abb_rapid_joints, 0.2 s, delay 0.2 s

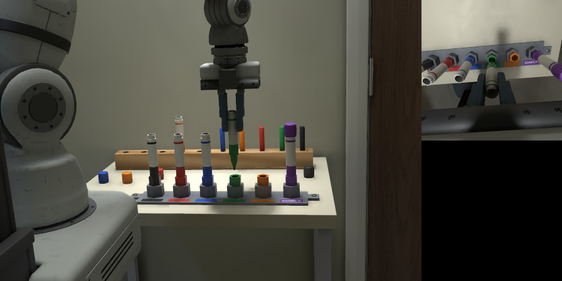R joints 37 15 124 0 41 -37, 391 -247 153, 0 0 -100, 0 -100 0, 18. Torso joints 536. Base. Camera -590 -374 353, 96 17 -23, 16 -99 -5
MoveAbsJ [36.7,15.5,123.7,0.1,41.0,-36.6], vmax, fine, tool0;
g_MoveTo 18.2;
Set_torso [535.9];
Set_base [0.0,0.0,0.0];

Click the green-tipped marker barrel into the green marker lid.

MoveAbsJ [36.7,16.7,124.1,0.1,39.5,-36.4], vmax, fine, tool0;
g_MoveTo 10.2;
